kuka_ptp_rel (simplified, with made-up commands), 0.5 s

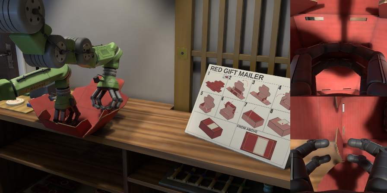R joints -10 42 26 17 52 -139 -23, 556 -119 72, -39 -8 -92, 5 99 -11, 33, tips 18 -24 131, 18 25 130, -18 25 130, -18 -25 130. L joints -22 0 32 68 41 -120 -121, 487 34 -3, 5 -2 -100, 100 -6 5, 0, tips 18 7 128, 18 -4 127, -18 -6 128, -18 6 128. Torso joints 753. Base. Camera -553 -930 572, 83 46 -31, 48 -88 -2

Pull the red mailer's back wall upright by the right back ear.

R: PTP_REL {A1 0.04, A2 -2.73, A3 -0.72, A4 2.06, A5 -1.86, A6 2.60, A7 -1.87}
R: GRIP(27.3)
R: SET_thumb({thumb_x 0.0, thumb_y 2.4, thumb_z -1.1})
R: SET_index({index_x 0.0, index_y -3.3, index_z -1.6})
R: SET_middle({middle_x 0.0, middle_y -3.3, middle_z -1.6})
R: SET_ring({ring_x 0.0, ring_y 3.3, ring_z -1.6})
L: SET_thumb({thumb_x 0.0, thumb_y -10.6, thumb_z -8.5})
L: SET_index({index_x 0.0, index_y 14.0, index_z -14.2})
L: SET_middle({middle_x 0.0, middle_y 15.0, middle_z -14.2})
L: SET_ring({ring_x 0.0, ring_y -15.8, ring_z -14.2})
